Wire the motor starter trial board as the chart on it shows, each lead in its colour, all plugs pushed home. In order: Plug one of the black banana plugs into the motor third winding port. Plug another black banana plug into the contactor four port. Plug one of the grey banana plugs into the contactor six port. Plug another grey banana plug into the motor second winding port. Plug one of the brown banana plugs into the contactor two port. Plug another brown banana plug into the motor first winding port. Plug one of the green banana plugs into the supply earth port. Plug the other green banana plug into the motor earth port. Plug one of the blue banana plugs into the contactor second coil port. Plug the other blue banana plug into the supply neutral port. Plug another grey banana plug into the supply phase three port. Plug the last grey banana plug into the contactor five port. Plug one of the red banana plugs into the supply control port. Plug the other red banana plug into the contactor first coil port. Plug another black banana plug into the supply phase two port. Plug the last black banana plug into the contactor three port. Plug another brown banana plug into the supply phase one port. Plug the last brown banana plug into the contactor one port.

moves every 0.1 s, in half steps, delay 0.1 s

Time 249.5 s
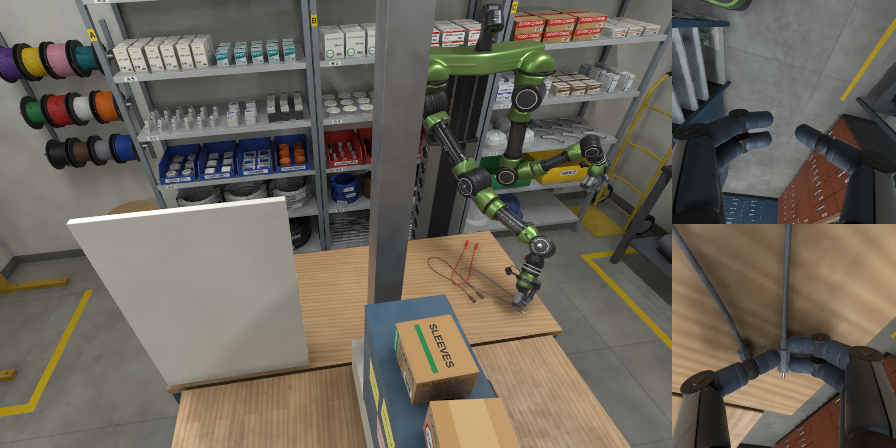C539 R663778468509599492577498564005t500488626i512511630m488511629e627699555 L779740592507597479595500532022t500520630i512481631m488481630e699737634

R490400506494498506500t500504499
R484382508492496510500t500505498i500494497m500494498
R478366510490498514500t500507496i500493496m500493497
R472358511488500516500t500508495m500493496
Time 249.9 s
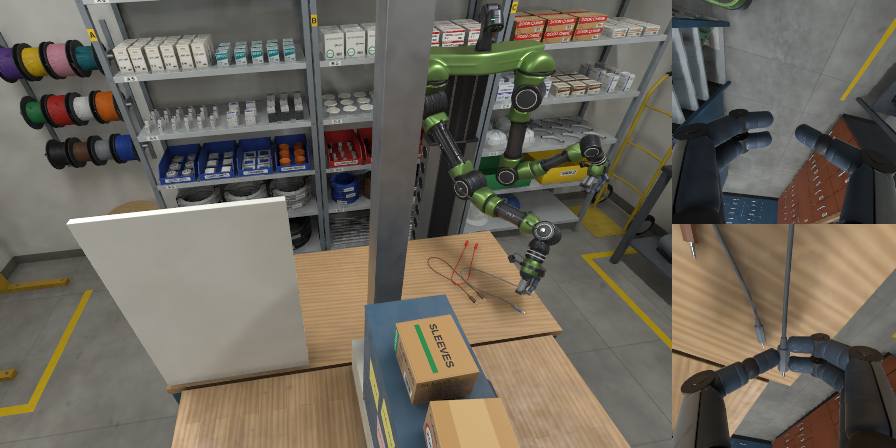C539 R662763469507599489576502565006t500488628i512511630m488511630e625705560 L779740592507597479595500532022t500520630i512481631m488481630e699737634

R466354513486502518500t500509495i500492496m500492496
R460354513486502520500
R450360517486504520500t500509495
R440364519488506520500i500491495
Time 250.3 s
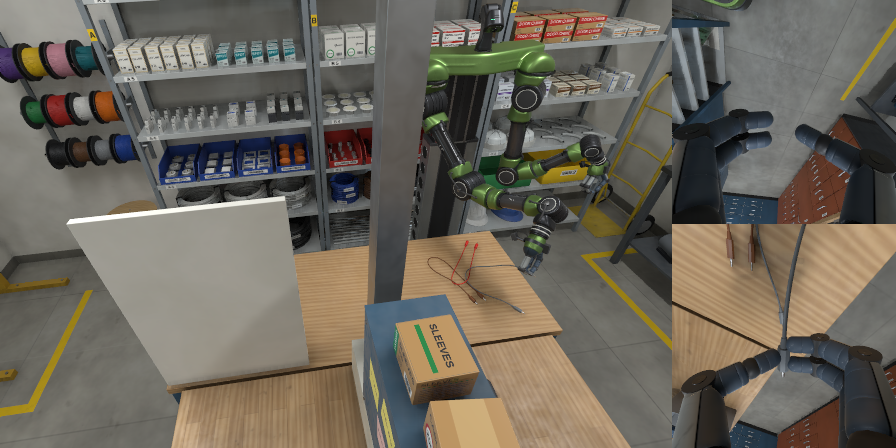C539 R656736470496598480575516564005t500488627i512511630m488510630e625707562 L779740592507597479595500532022t500520630i512481631m488481630e699737634

R430370521488508520500
R422372524488510520500
R413380526490510520500
R403388528490512520500
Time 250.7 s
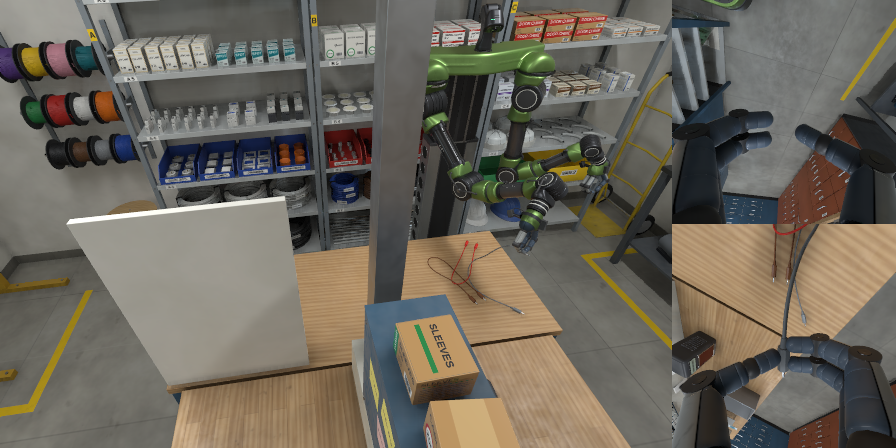C539 R645714474484595474575529559005t500488627i512511630m488510630e625707562 L779740592507597479595500532022t500520630i512481631m488481630e699737634

R393398530492514520500
R385406532492516520500
R379416535494516518500
R373426535494518518500
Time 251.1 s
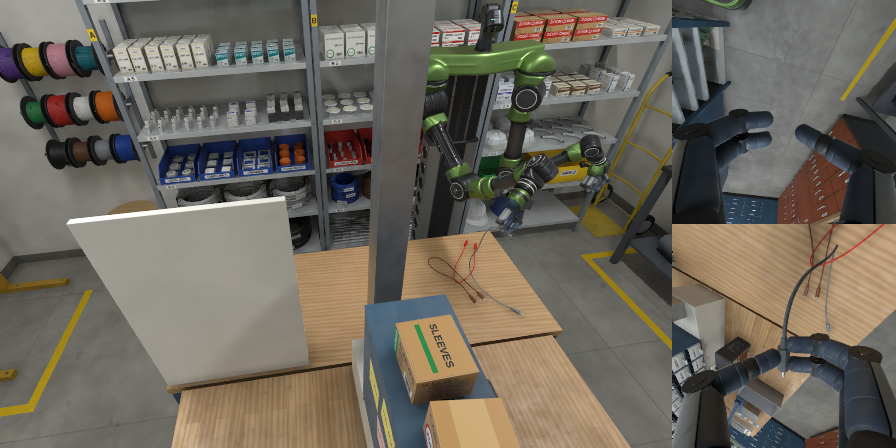C539 R627697478472591471576540552005t500488627i512511630m488510630e622708561 L779740592507597479595500532022t500520630i512481631m488481630e699737634

R367436537496520516500
R363444537496520516500
R361454539496520516500
R359462539496522514500
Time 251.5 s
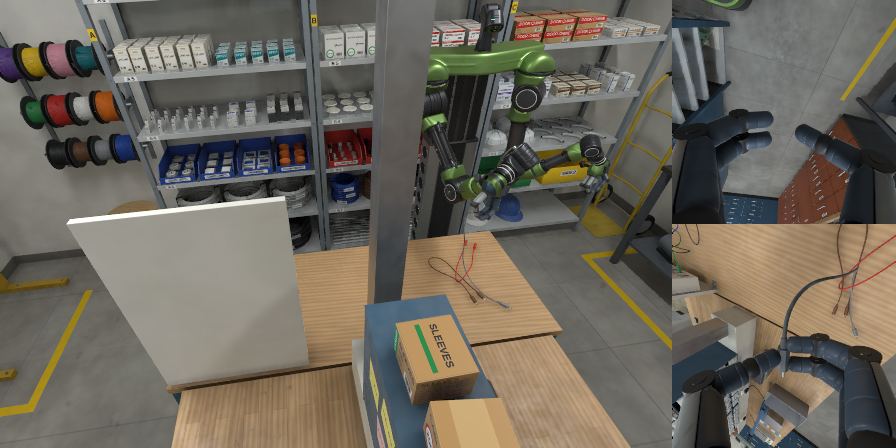C539 R605687484461588472577548543005t500488627i512511630m488510630e616710560 L779740592507597479595500532022t500520630i512481631m488481630e699737634

R357470541496524514500
R355476541498524512500
R357482539498524510500
R363488539498522508500t500507497i500492496m500493497
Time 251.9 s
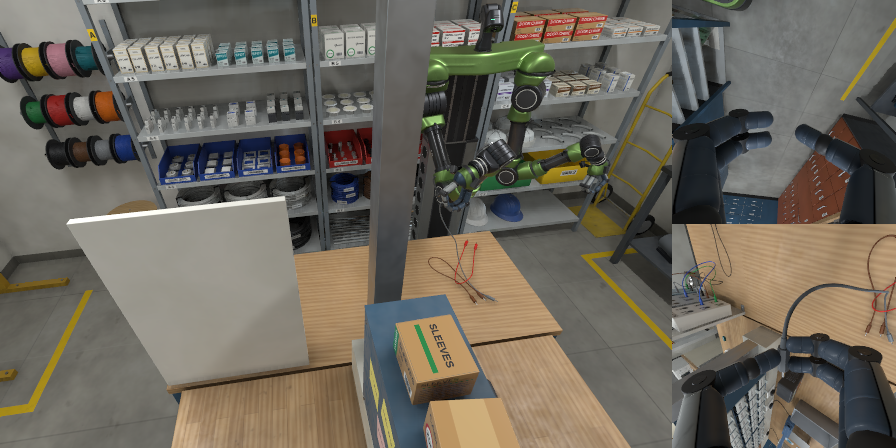C539 R584682490452584475578553533005t500488627i512511630m488510630e607713560 L779740592507597479595500532022t500520630i512481631m488481630e699737634

R381492534500520508500t500506498i500493496m500494497
R407496528500516506500
R438496519500510504500t500506497
R468498511
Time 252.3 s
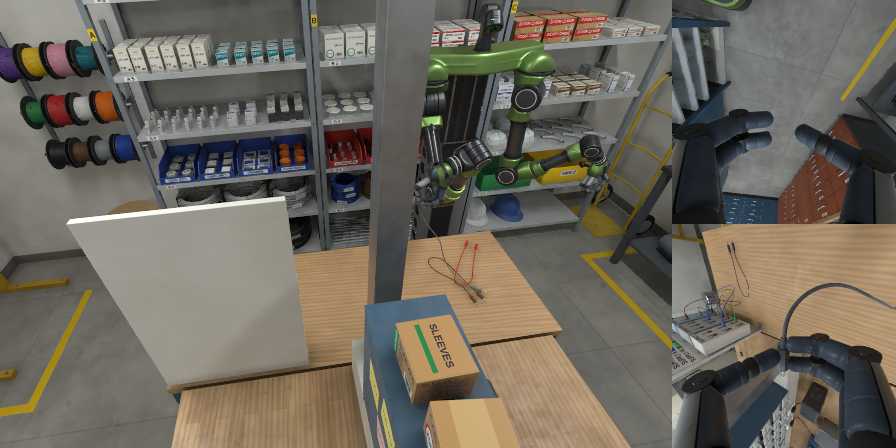C539 R562680496446582482579557523005t500488628i512511630m488510630e598715560 L779740592507597479595500532022t500520630i512481631m488481630e699737634

hold
hold
hold
hold
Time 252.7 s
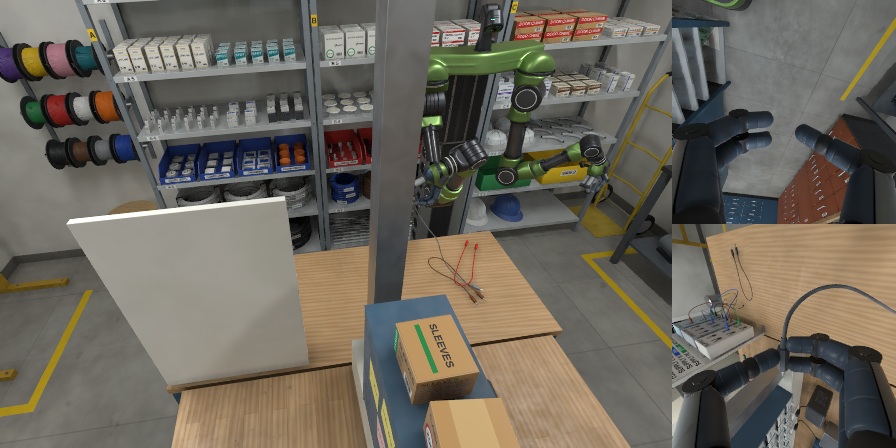C539 R559680497445582482579557522005t500488628i512511630m488510630e596715560 L779740592507597479595500532022t500520630i512481631m488481630e699737634

hold
hold
B500496500
B500489500
B500480500
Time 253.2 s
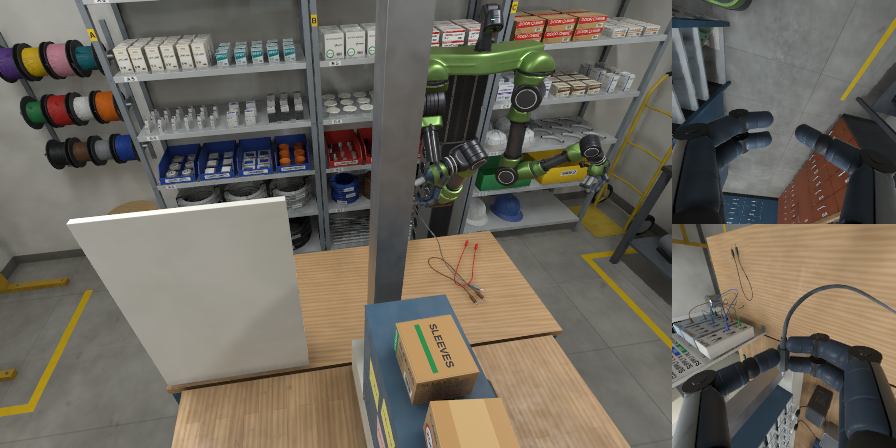C539 R559680497445582482579558522005t500488628i512511630m488510630e596715560 L779740592507597479595500532022t500520630i512481631m488481630e698737634

B500471500
B500462500
B500454499
B500448499
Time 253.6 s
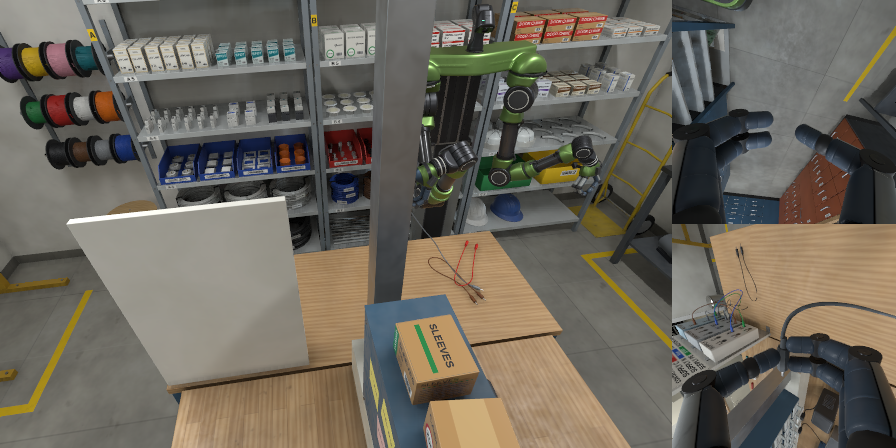C539 R548680495445582482579558522005t500488628i512511630m488510630e584715558 L767741590507597479595500532022t500520630i512481631m488481630e687737633

B500443500
B500438500
Rm500495498 B500434499
B500432499
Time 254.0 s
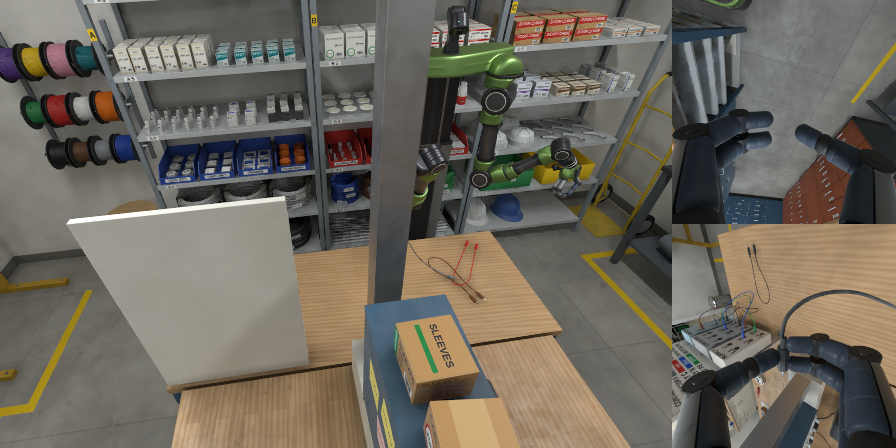C539 R527680492445582482579558522005t500488628i512511630m488510630e560715555 L746740587507597479595500532022t500520630i512481631m488481630e663737629

B500431500
B500430500
B500431499
B500434499
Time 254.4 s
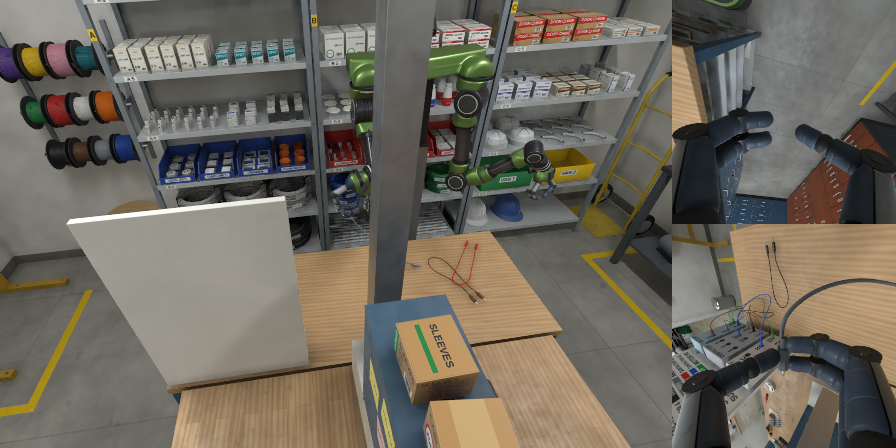C539 R493680487445582482579557522005t500488628i512511630m488510631e530715550 L713740582507597479595500531022t500520630i512481631m488481630e633737625

B500437500
B500441500
B500447499
B500454499
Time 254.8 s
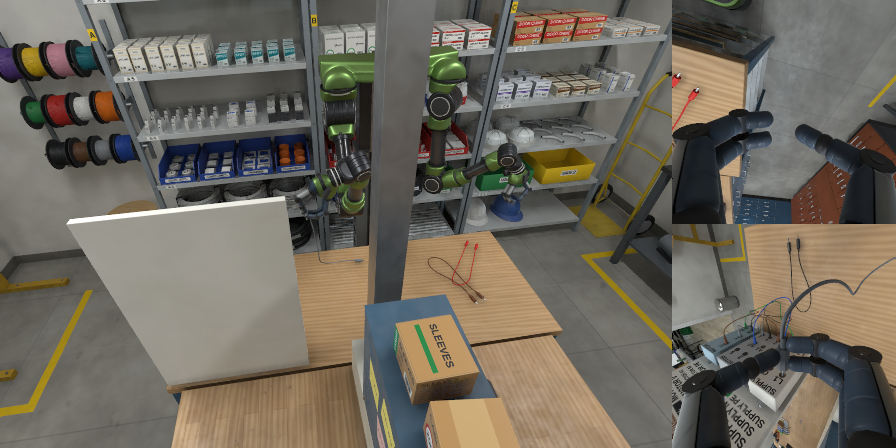C539 R468680484445582482579557522005t500488628i512511630m488510631e503715546 L688740578507597479595500531022t500520630i512481631m488481630e606737620

B500461500
B500469500
B500477500
B500486500
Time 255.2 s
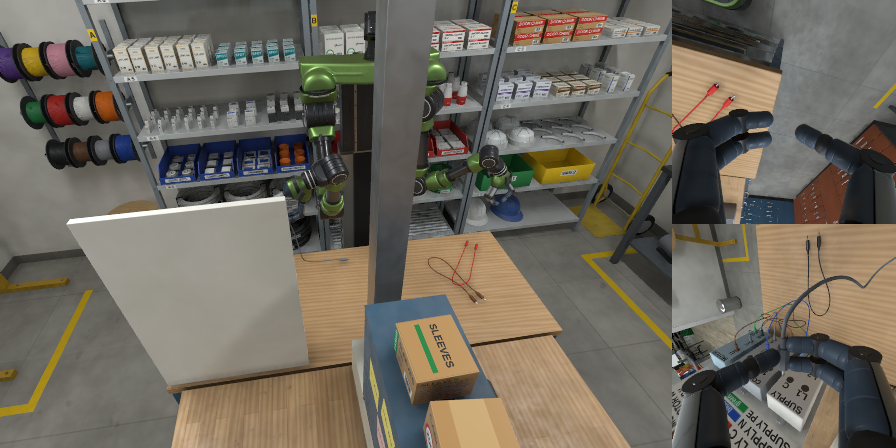C539 R447681481446582482579557521005t500488628i512511630m488510631e485715544 L667740575507597479595500531022t500520630i512481631m488481630e588737618

hold
hold
B500500500
hold
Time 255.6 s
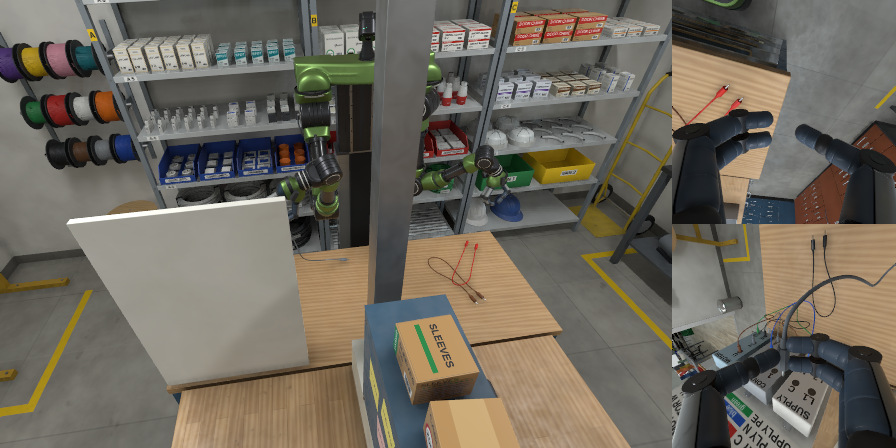C539 R444681481446582482579557521005t500488628i512511630m488510631e482715543 L664740574507597479595500531022t500520630i512481631m488481630e585737617

hold
R494518496
R500538488
R505572476500502502500
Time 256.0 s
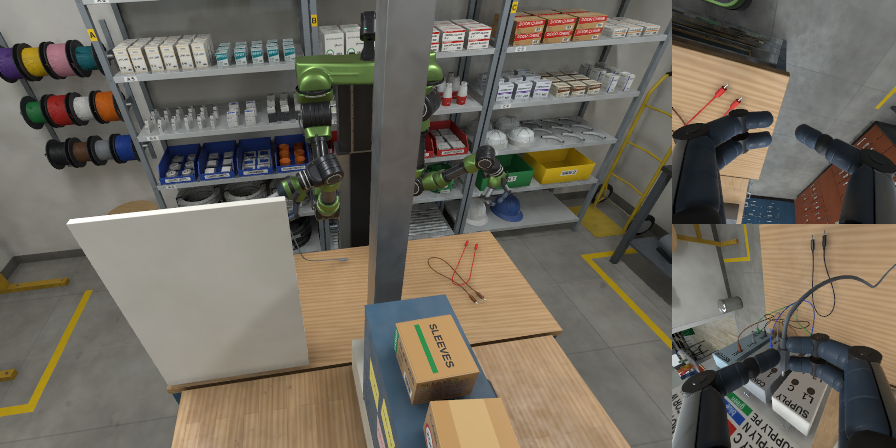C539 R444681481445582482579557521005t500488628i512511630m488510631e482715544 L664740574507597479595500531022t500520630i512481631m488481630e585737617

R509600466
R511626458
R511638454498500502500
R511644452
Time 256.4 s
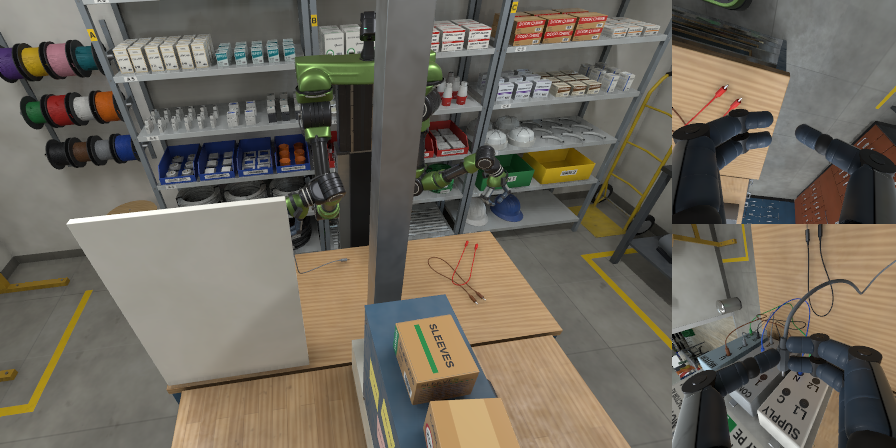C539 R445693476444581483579558521005t500488628i512511630m488510631e481720550 L664740574507597479595500531022t500520630i512481631m488481630e585737617

R509646452t500508496m500494497
R511646452500498500500t500509495i500492495m500493496
R511644452t500510494i500491494m500492495
R511638450
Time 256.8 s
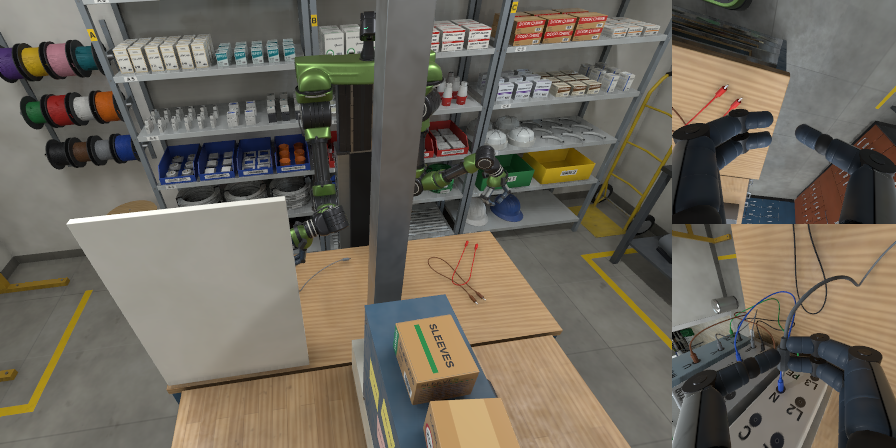C539 R447720466443581483578559520005t500488628i512511630m488510631e480724556 L664740574507597479595500531022t500520630i512481631m488481630e585737617

R511628450500498498500
R511602444m500492496
R510574440498498496500
R510544436
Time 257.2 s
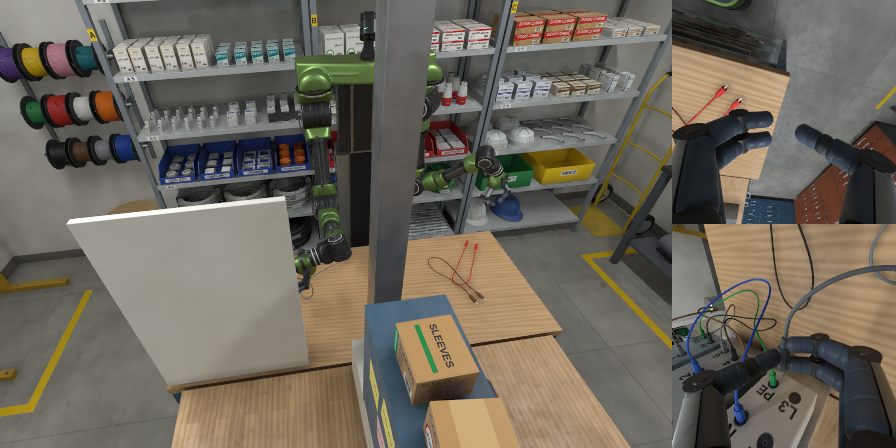C539 R449743457444581483578559521005t500489628i512511630m488510631e481723555 L664740574507597479595500531022t500520630i512481631m488481630e585737617

R508526438
R507512448
R505506464
R503500480t500507496i500492495m500493496
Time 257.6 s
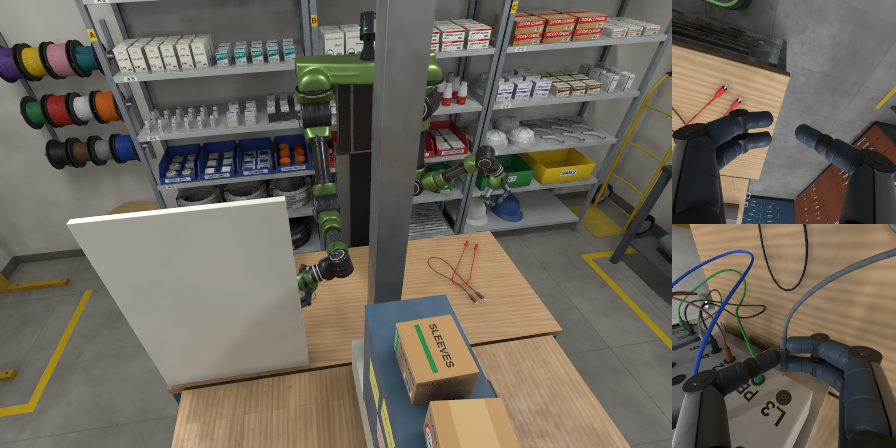C539 R451749446444581482579558521005t500489628i512511630m488510631e482717546 L664740574507597479595500531022t500520630i512481631m488481630e585737617

Rt500505497i500493496m500495497
hold
Rt500506497
hold
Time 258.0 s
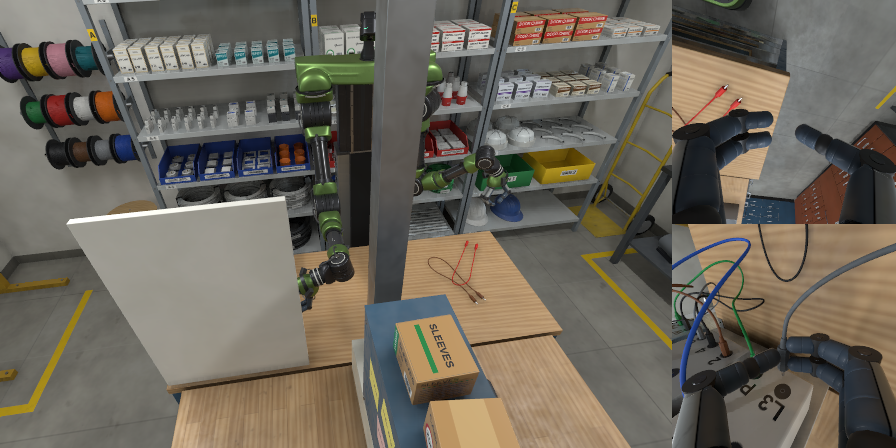C539 R451749444445581482579558521005t500488628i512511630m488510631e483715543 L664740574507597479595500531022t500520630i512481631m488481630e585737617

R498500502
hold
hold
hold
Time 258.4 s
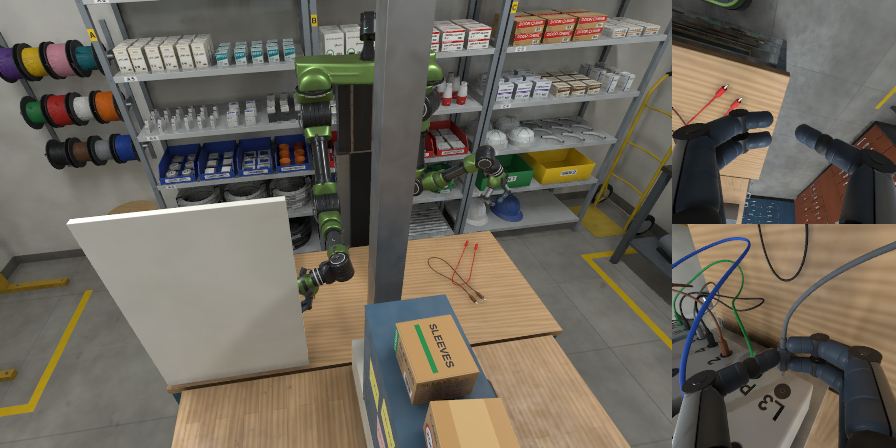C539 R451749444445581482579558521005t500488628i512511630m488510631e482715543 L664740574507597479595500531022t500520630i512481631m488481630e585737617

hold
hold
R498500488498496500500
R497502474496492500500
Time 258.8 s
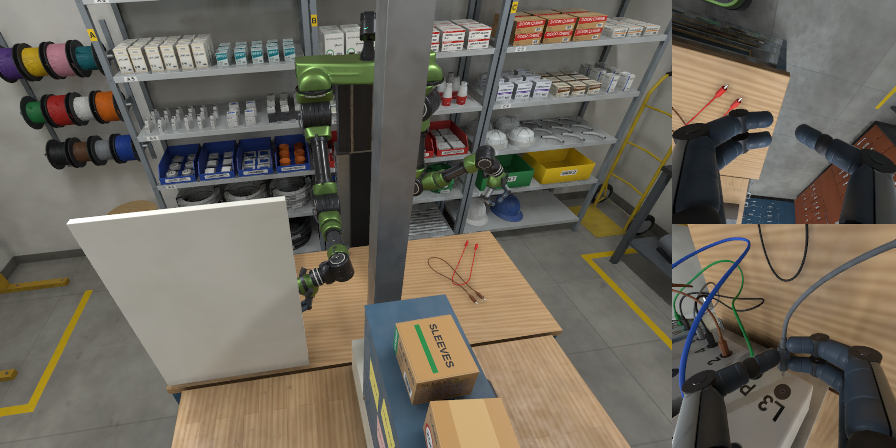C539 R451749444445581482579558521005t500488628i512511630m488510631e482715543 L664740574507597479595500531022t500520630i512481631m488481630e585737617

R499502466
R501500468
R503498474498498498500
R503498478
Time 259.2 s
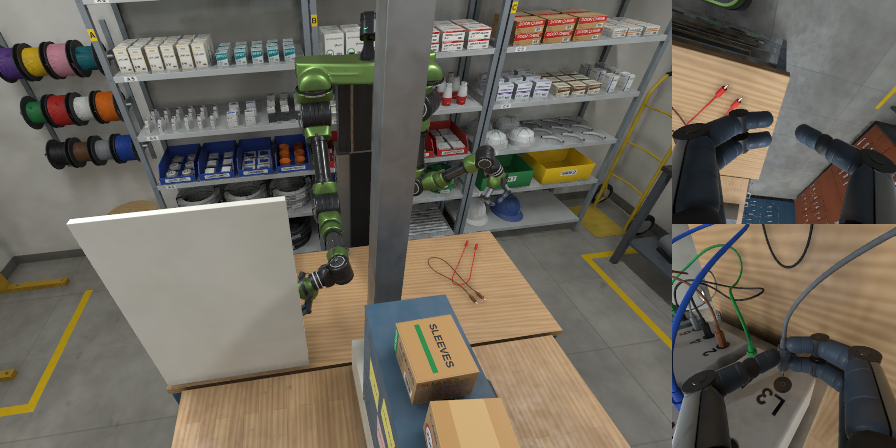C539 R451750439445581479578559523005t500488628i512511630m488510631e483712540 L664740574507597479595500531022t500520630i512481631m488481630e585737617

R502498482
R502498486
R500498490
Rm500494497
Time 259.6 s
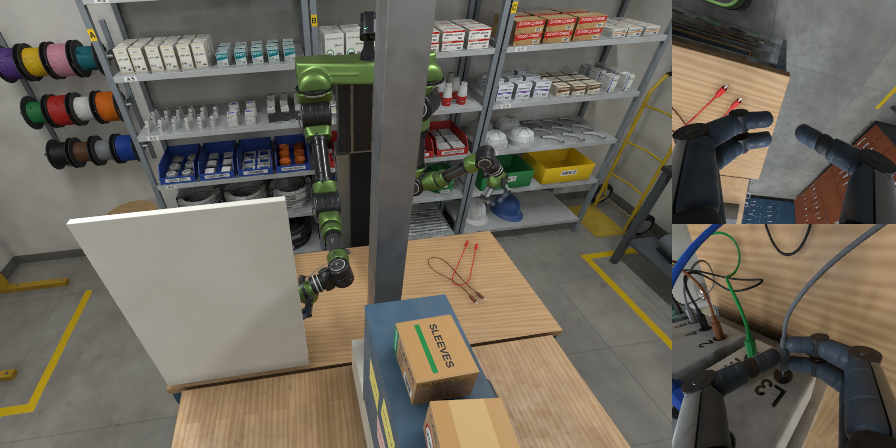C539 R452750435446581478578558523005t500488628i512511630m488510631e483709537 L664740574507597479595500531022t500520630i512481631m488481630e585737617

Rt500508496i500492495
R500498498t500509495i500491494m500493496
Rm500492496
hold
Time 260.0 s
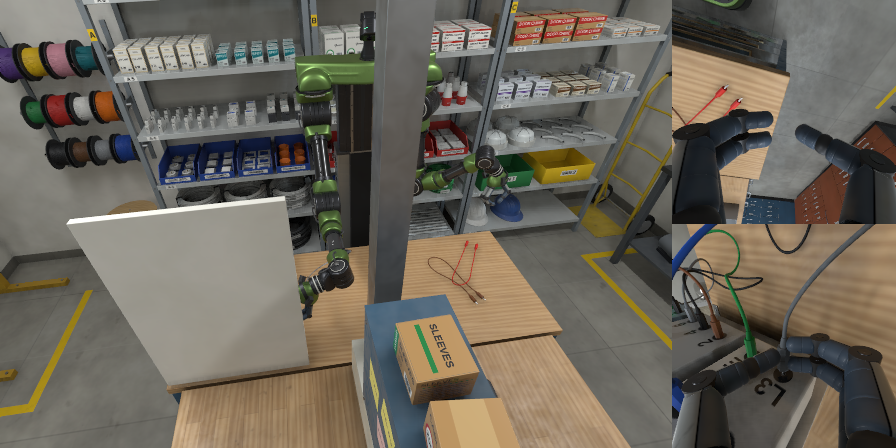C539 R452750435446581478578558523005t500488628i512511630m488510631e483708536 L664740574507597479595500531022t500520630i512481631m488481630e585737617

Rt500509495i500490494
hold
R500498496t500512492i500488492m500489494
R502498490t500513491i500487491
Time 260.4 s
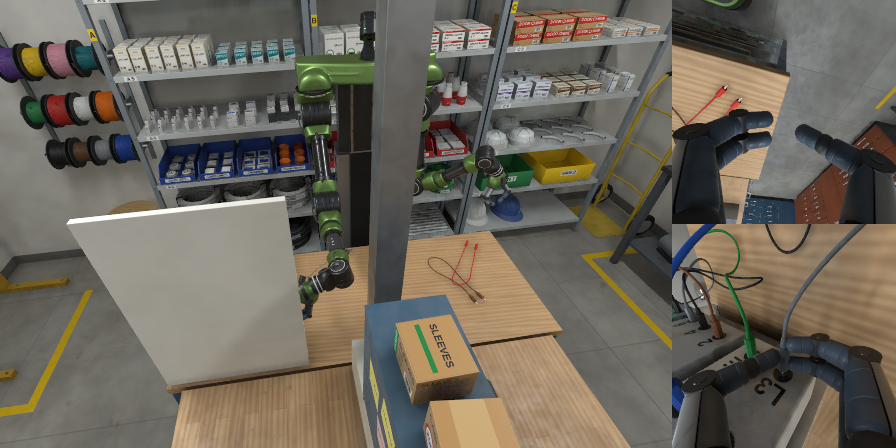C539 R452750435446581478578558523005t500488628i512511630m488510630e483708536 L664740574507597479595500531022t500520630i512481631m488481630e585737617

R502496484t500514491i500486491m500488494
R502496484t500513492
R503496480
R503498478
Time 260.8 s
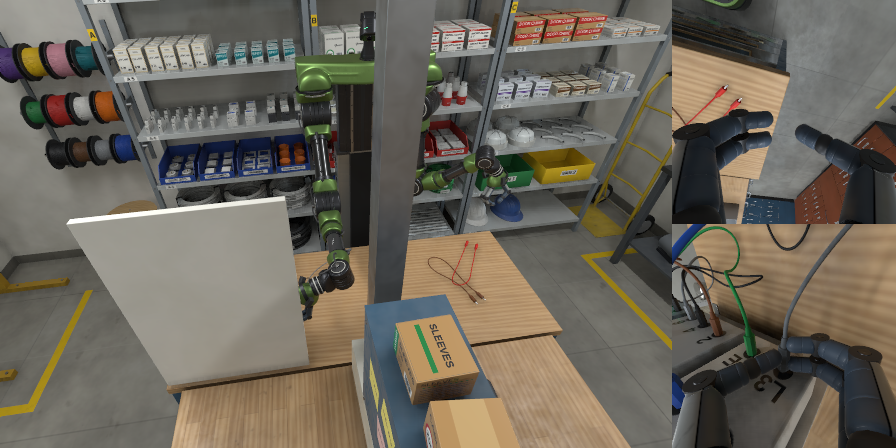C539 R452750433446581479578558523004t500490626i512511630m488510631e483706534 L664740575507597479595500531022t500520630i512481631m488481630e585737617

R503498478
hold
R502498488t500513492i500488494m500487492
R500500496
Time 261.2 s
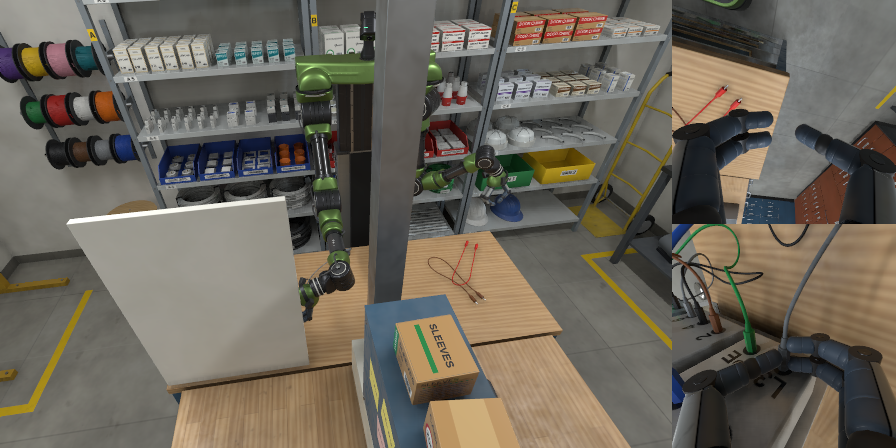C539 R452750432446581479578558523004t500490626i512511630m488510631e484704532 L664740575507597479595500531022t500520630i512481631m488481630e585737617

R498500500
hold
hold
hold
